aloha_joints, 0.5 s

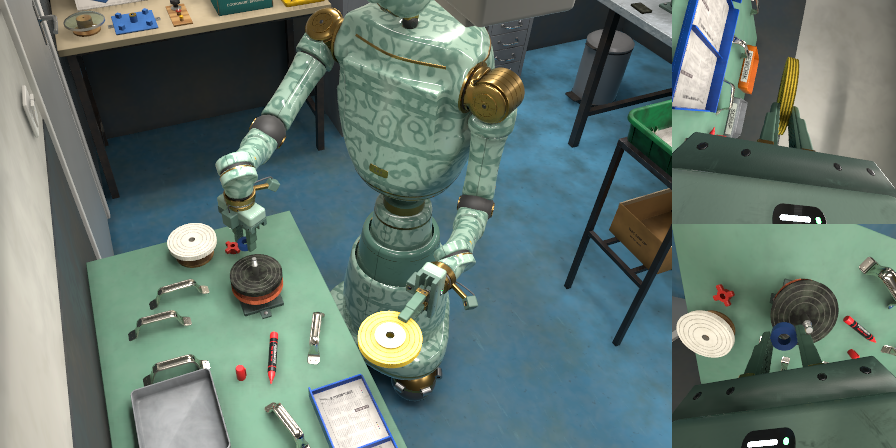R joints 60 0 -33 67 147 150 -26, 563 -87 163, 2 0 -100, 5 100 0, 33. L joints 5 1 18 112 45 -30 65, 552 348 203, 100 4 0, 0 0 100, 13. Torso joints 374. Base. Camera 1256 728 1220, -57 -45 -69, -62 79 0
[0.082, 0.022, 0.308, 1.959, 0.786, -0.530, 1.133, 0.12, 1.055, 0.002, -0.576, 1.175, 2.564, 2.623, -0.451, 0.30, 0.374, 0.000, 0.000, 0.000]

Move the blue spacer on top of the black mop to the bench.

[0.082, 0.021, 0.308, 1.962, 0.786, -0.528, 1.132, 0.00, 0.708, 0.244, -0.614, 1.606, 2.660, 2.573, -0.797, 0.21, 0.373, 0.000, 0.000, 0.000]
